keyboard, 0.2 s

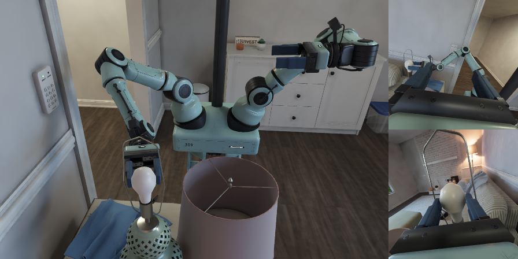R -119 465 560, 18 0 -98, -98 0 -18, 59. L 239 224 808, -99 7 11, 11 -6 99, 94. Camera 1511, 1 50 87, 100 -1 0

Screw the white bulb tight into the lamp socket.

R> d3 e16 x2
